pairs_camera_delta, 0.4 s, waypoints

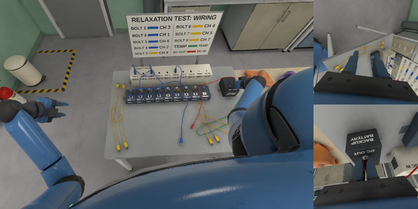R 505 -124 995, -3 -7 100, -100 5 -3, 12. L -435 22 704, 15 0 99, 27 -96 -4, 40. Base. Head -21 60. Camera 1747, 0 -50 -87

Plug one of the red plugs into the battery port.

R: position x=+0 y=+1 z=+2 grip=-12 | L: position x=+0 y=+0 z=+1 | base forward=+0 left=+0 turn_left=+0.0 | head pan=+0.1 tilt=+0.0
